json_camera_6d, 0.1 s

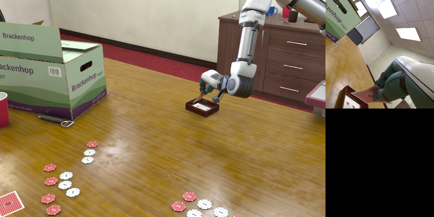R 169 -74 1374, -13 42 90, -50 -81 30, 0, tips 15 39 126, 25 50 126, 8 51 127, -10 42 59. Camera 637, -1 -90 -44
{"arm": {"position": [0.169, -0.074, 1.374], "rotation": [-0.855, 0.415, -0.313, -0.504, -0.809, 0.304], "gripper": 0.000, "thumb": [0.015, 0.039, 0.126], "index": [0.025, 0.050, 0.126], "middle": [0.008, 0.051, 0.127], "ring": [-0.010, 0.042, 0.059]}}

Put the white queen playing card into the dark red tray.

{"arm": {"position": [0.162, -0.062, 1.389], "rotation": [-0.855, 0.413, -0.315, -0.503, -0.809, 0.304], "gripper": 0.000, "thumb": [0.015, 0.051, 0.123], "index": [0.023, 0.044, 0.124], "middle": [0.006, 0.043, 0.123], "ring": [-0.010, 0.041, 0.060]}}
